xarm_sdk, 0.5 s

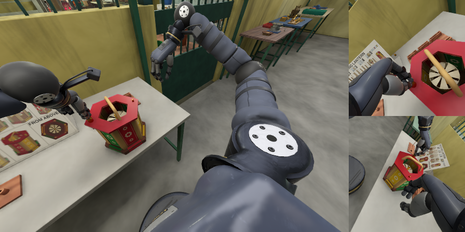R 479 -320 272, 0 0 -100, 17 99 0, 14, tips 15 32 124, 24 61 126, 7 61 125, -10 40 66, -21 40 59. L 525 3 226, 1 0 -100, -100 2 -1, 0, tips 16 -44 124, 24 -53 125, 6 -51 124, -10 -40 61, -21 -40 56. Base. Camera 106 -52 539, 50 -44 -75, -66 -75 0
right.set_servo_cartesian([478.8, -319.7, 272.0, 179.8, 0.0, 170.1])
right.set_gripper_position(122)
right.move_thumb(14.7, 32.5, 124.3)
right.move_index(23.6, 61.4, 125.7)
right.move_middle(6.5, 61.1, 125.1)
right.move_ring(-9.7, 40.4, 65.9)
right.move_little(-21.0, 39.5, 59.3)
left.set_servo_cartesian([525.2, 3.2, 225.5, -179.3, -0.2, -90.9])
left.set_gripper_position(0)
left.move_thumb(15.6, -44.2, 124.0)
left.move_index(24.1, -52.5, 125.2)
left.move_middle(6.1, -50.9, 124.4)
left.move_ring(-9.9, -40.0, 61.2)
left.move_little(-21.4, -39.6, 55.6)
base.move(0.0, 0.0, 0.0)

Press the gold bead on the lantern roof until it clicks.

right.set_servo_cartesian([480.7, -320.1, 270.9, 179.8, -0.1, 170.1])
right.set_gripper_position(117)
right.move_thumb(14.8, 32.1, 124.3)
right.move_middle(6.5, 60.6, 125.0)
right.move_ring(-9.8, 40.4, 65.7)
right.move_little(-20.7, 39.5, 59.3)
left.set_servo_cartesian([525.5, 2.8, 202.3, -179.9, 0.0, -91.0])
left.move_thumb(15.4, -49.9, 122.0)
left.move_index(22.6, -48.8, 124.0)
left.move_middle(6.3, -48.6, 123.5)
left.move_ring(-9.9, -41.0, 60.1)
left.move_little(-21.3, -40.6, 54.4)
